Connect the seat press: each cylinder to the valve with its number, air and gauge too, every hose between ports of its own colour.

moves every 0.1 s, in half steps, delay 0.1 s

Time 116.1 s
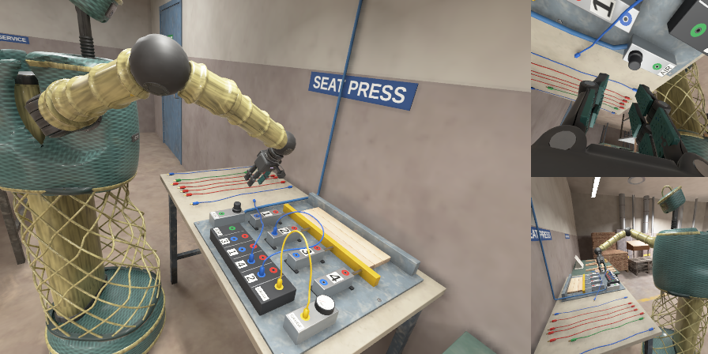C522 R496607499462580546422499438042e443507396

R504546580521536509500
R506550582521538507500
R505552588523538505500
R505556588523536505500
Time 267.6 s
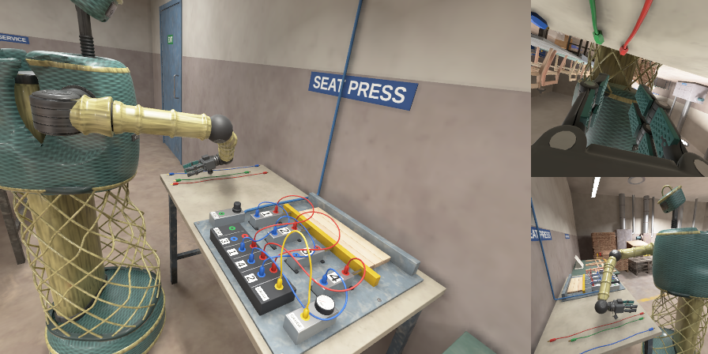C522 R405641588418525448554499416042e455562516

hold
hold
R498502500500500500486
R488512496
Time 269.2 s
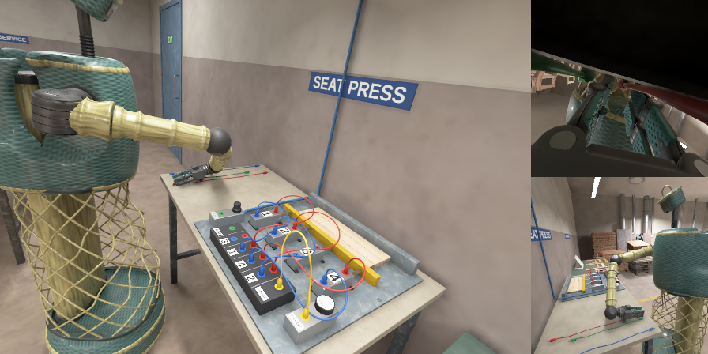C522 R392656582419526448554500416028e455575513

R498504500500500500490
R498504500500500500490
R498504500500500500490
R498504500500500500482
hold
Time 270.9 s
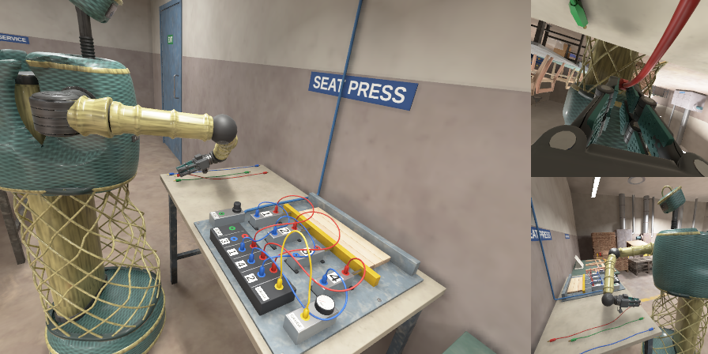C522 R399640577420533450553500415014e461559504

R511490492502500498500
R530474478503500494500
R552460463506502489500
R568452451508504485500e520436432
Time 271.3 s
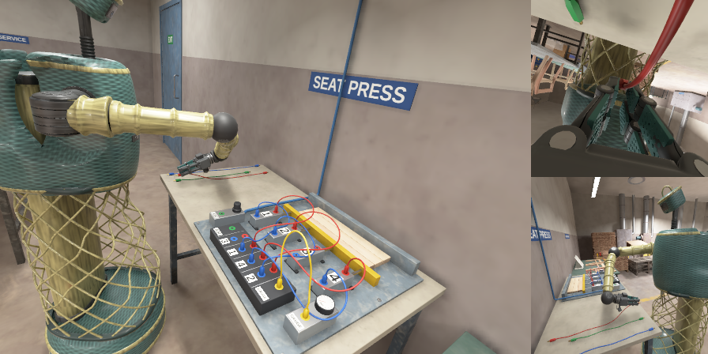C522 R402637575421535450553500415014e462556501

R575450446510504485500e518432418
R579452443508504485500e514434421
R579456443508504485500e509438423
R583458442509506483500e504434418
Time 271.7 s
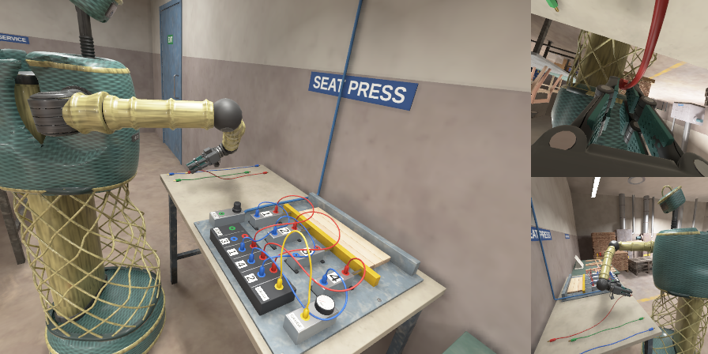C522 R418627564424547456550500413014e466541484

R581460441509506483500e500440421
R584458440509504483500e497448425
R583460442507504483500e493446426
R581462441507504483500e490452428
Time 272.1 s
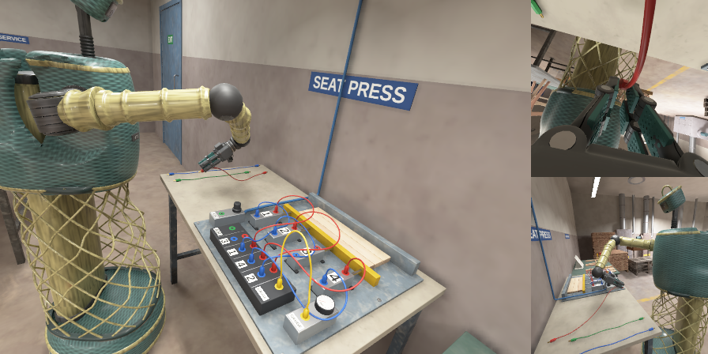C522 R437618551429560463546500411014e466527466

R579462441509504483500e488456430
R581462441509504483500e486460431
R582462439507504483500e483460435
R578462437507504483500e481462437
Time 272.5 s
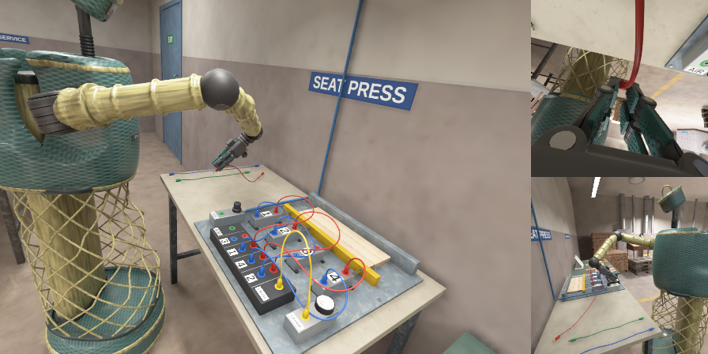C522 R455609537436571470543500410014e464517449

R576464434507506483500e478466430
R573468428507506483500e478474430
R568472421507504483500e474474427
R563476416507504481500e471474423
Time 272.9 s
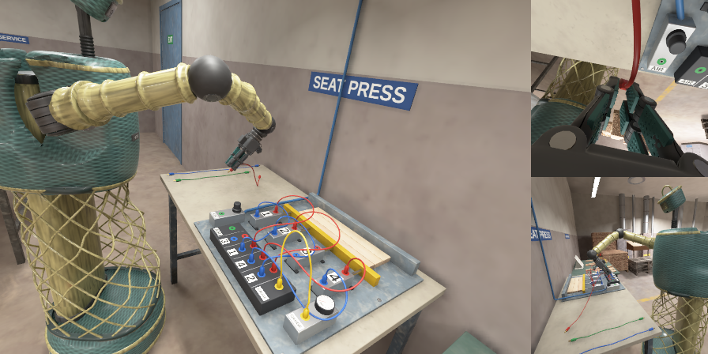C522 R472602523445580477539500408014e459510434

R554480411507506481500e466478416
R544486405507506481500e462482414
R533494400505504481500e457488407
R519504398505504481500e454494404
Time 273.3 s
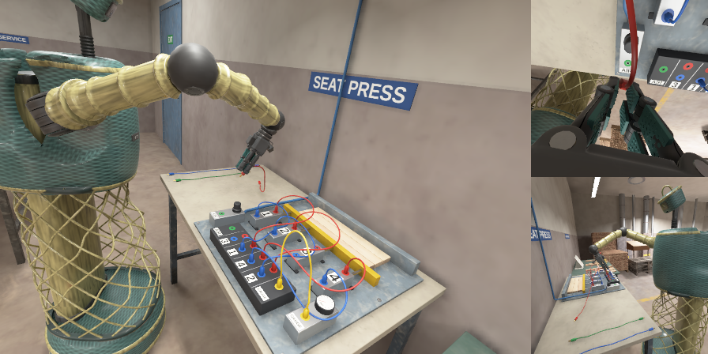C522 R485597503456588484535501406014e452505415

R509514396507506481500e448500401
R503526397507506481500e444508401
R500540403505504477500e441514404
R499554411508504471500e439522406
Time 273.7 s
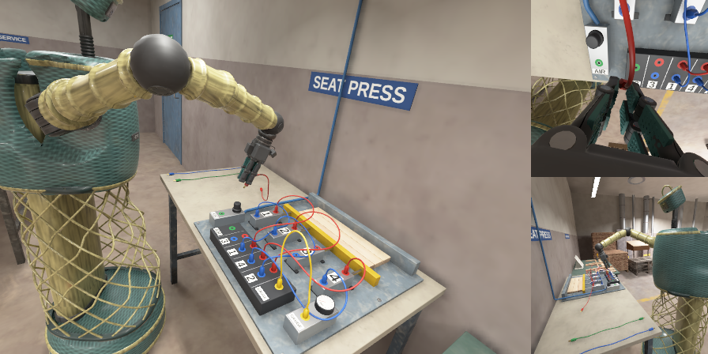C522 R488601480469595491531501405014e441506393

R499566423509502467500e438528410
R499578437510502461500e442538417
R501584452512502459500
R503584466512500457500
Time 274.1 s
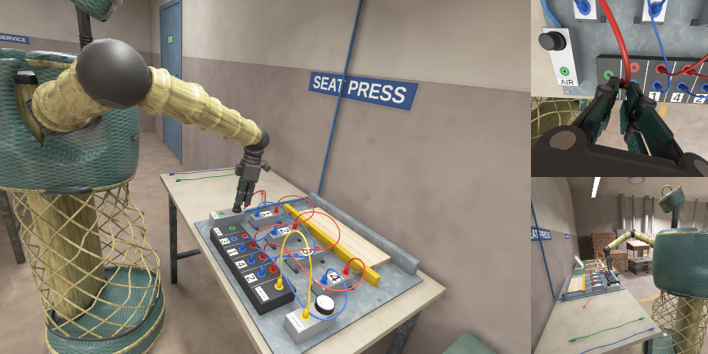C522 R488615462493600498529500404014e428512373

R501576478510500461500e463544450
R500560488509500469500e471544461
R499538494507500481500
R500516498503500490500
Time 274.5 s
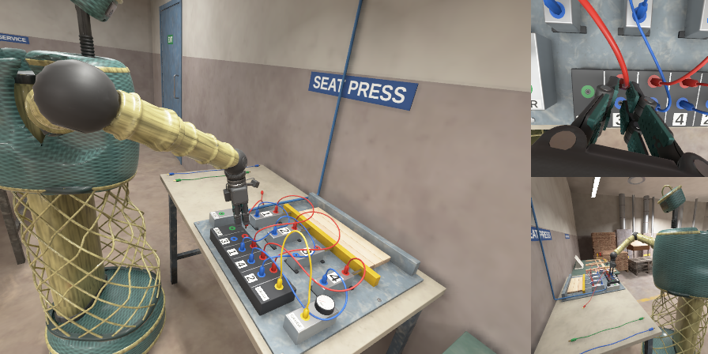C522 R488632457521598506529500404014e419521362

hold
hold
R500500502
hold
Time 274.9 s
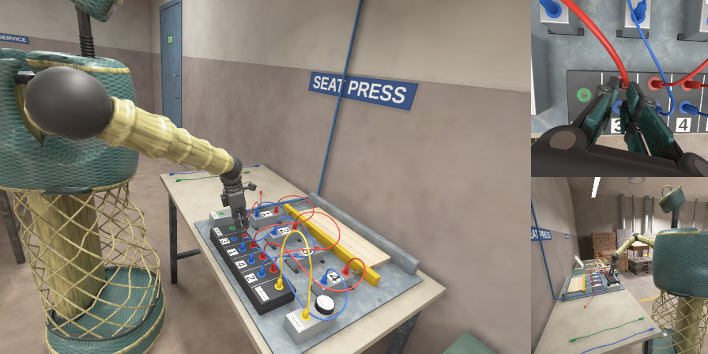C522 R488634456525597508529500404014e418523360

R500500502
R499500504
hold
hold
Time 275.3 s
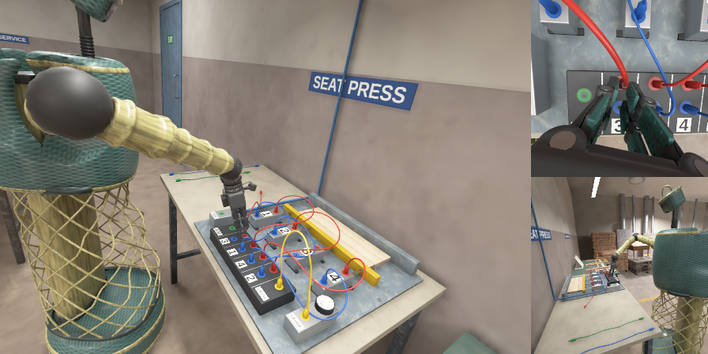C522 R488634456525597508529500404014e419523361

hold
R498506500
R496514499
R498520500
R498520500
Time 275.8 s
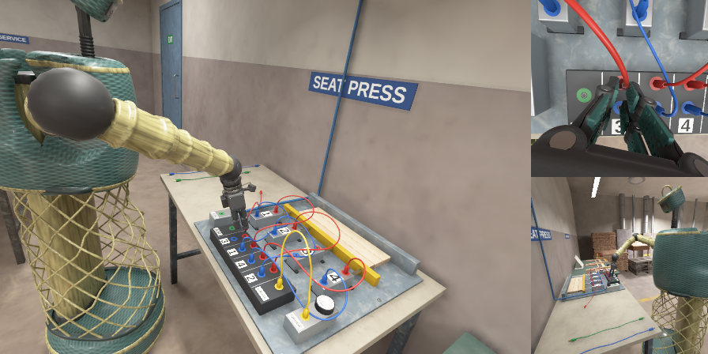C522 R488636456524597508529500404014e419524361

R498518500
R498514500
R500510500
R500508502
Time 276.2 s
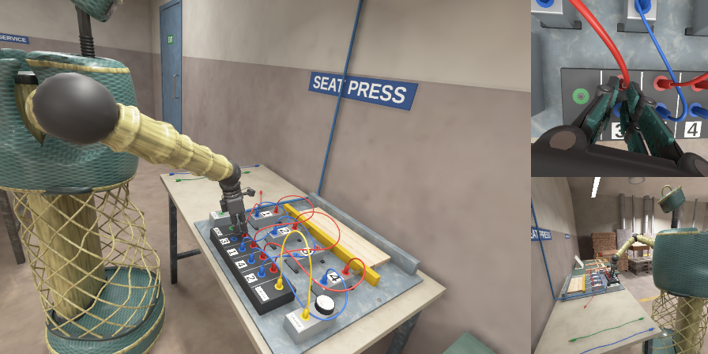C522 R488640456525597508529500404014e420525361

hold
hold
R500516500
R500524500
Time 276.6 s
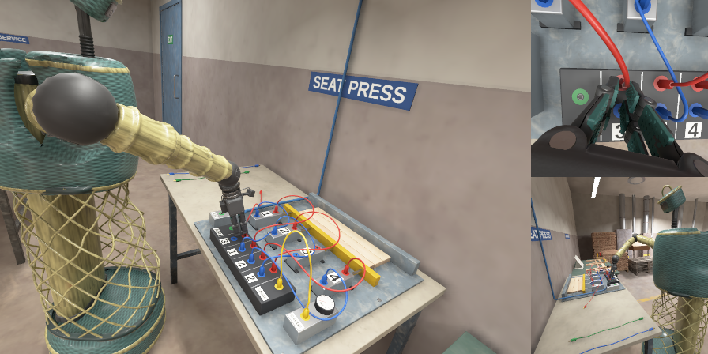C522 R488640456525596508529500404014e420525361

R498528500
R498528500
R498534500
R498538498e513518506
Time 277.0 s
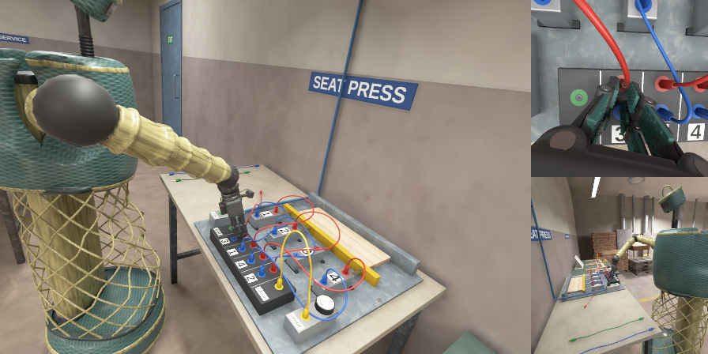C522 R488641456527596508529500404014e420526361

Re513518508
R498534498
R498522500
R500508500
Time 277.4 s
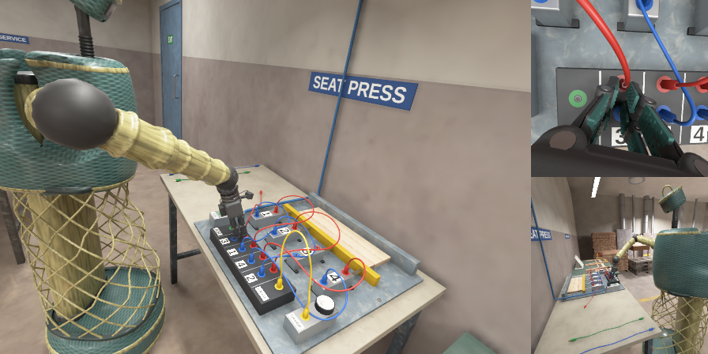C522 R488643456528596509529500404014e420528361

R500500502
R500492502
R500492502
R500492502
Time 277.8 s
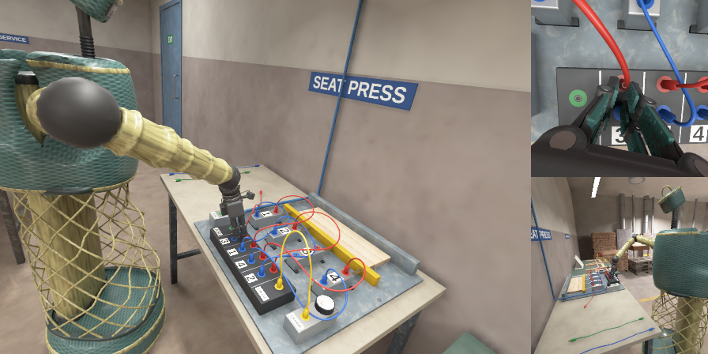C522 R488643456525597508529501404014e421527362

hold
hold
R500498502500500500500
hold
hold
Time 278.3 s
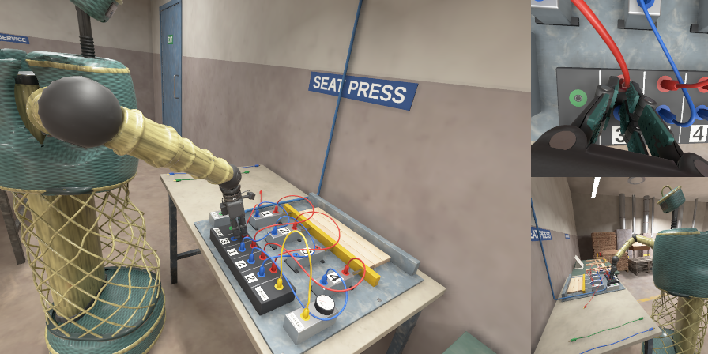C522 R488643456524597508529501404014e421526362

hold
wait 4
R500500502500500500510
hold
hold
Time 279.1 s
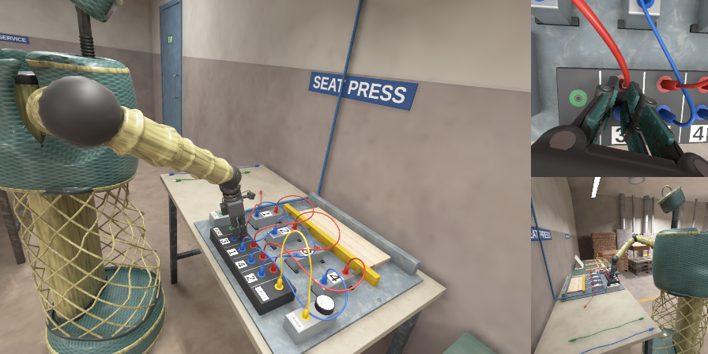C522 R488643456524597508529501404020e421526362

hold
R500492500
R500460500
R500426502498500498518
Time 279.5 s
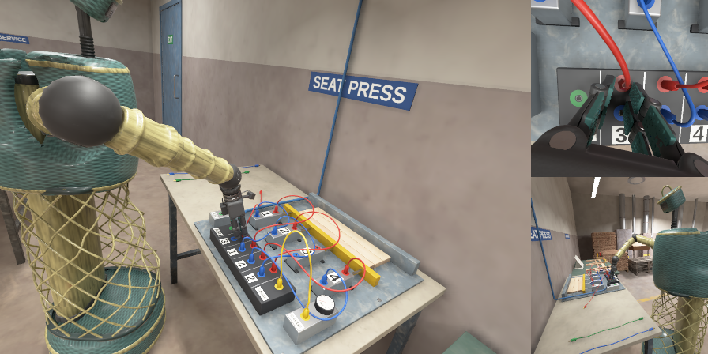C522 R488642456524597508529501404024e421526362

R498402502e470460487
R498392502e466462487
R500390500500502502500e467456491
R500390502499504506500e472454496
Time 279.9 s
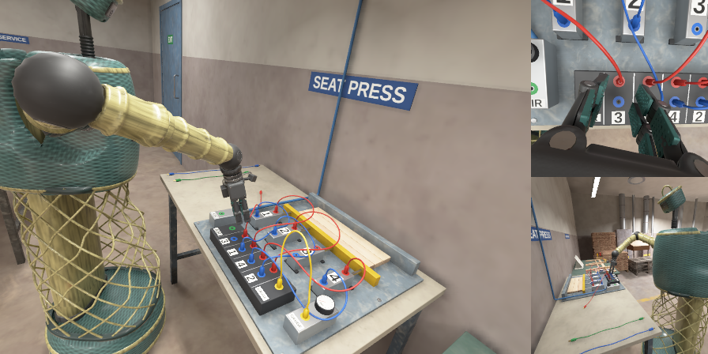C522 R488622456525596507529500404042e414518359

R499388504499512510500e483450508
R501388510496520516500e497446520
R501390518495526521500e513442536
R504396529496530528500e525440548
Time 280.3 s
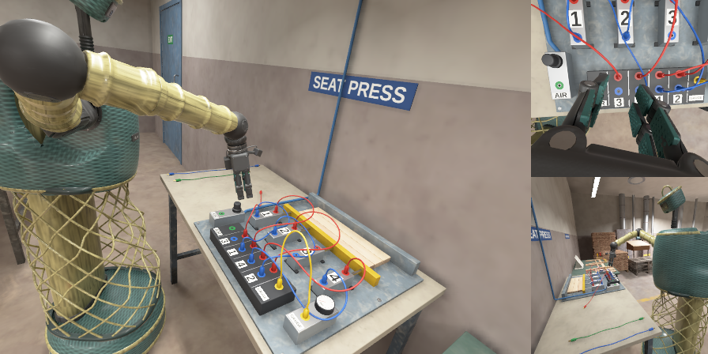C522 R488598457519598504520500402042e410507361

R506404541498534530500e536442560
R508418554500534530500e543450567
R510434566502534529500e548458572
R513452575502534529500e552470572
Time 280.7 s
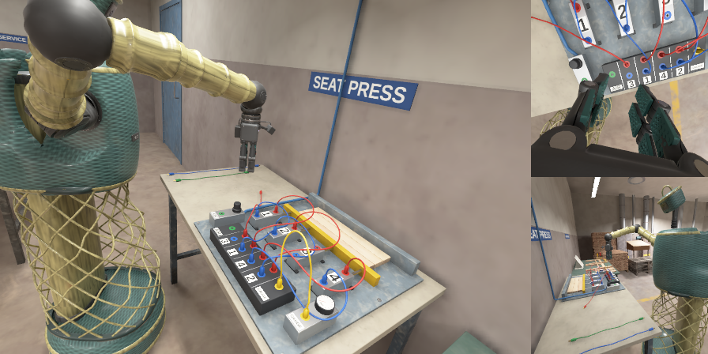C522 R489576465499600500496500400042e417495373

R514466583504534529500e556482573
R515478589508534529500e556492571
R515492591510534528500e555504565
R515500591512536528500e552516556
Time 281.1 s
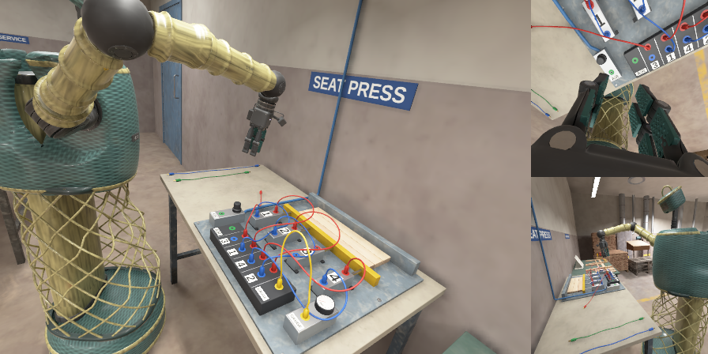C522 R492568483478597506470499405042e429490389

R517506593514538526500e547524549
R517512593517538525500e544530541
R515514593519536525500e540536532
R517514591521536523500e537540526
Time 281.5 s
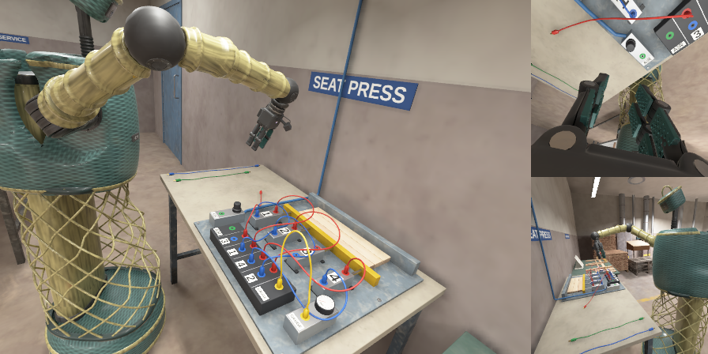C522 R495569504462589524445499417042e439494401

R517518593523538522500e533544521
R517520591523538520500e529546512
R517524589526538518500e527552508
R517530587526536516500e524554504
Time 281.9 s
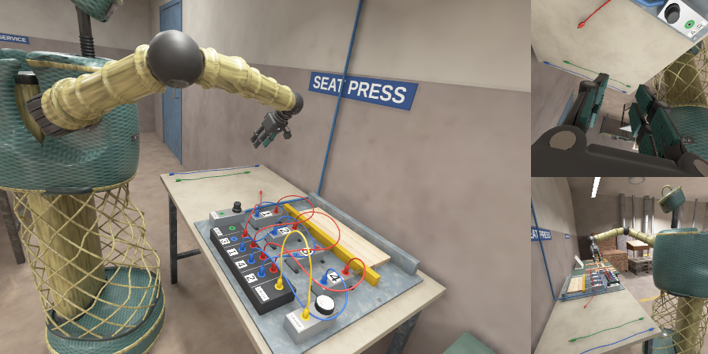C522 R499573524457577548424498435042e447503407

R516538583526536514500e522562499
R516544581529536512500
R515556575529536510500
R514566569527536508500
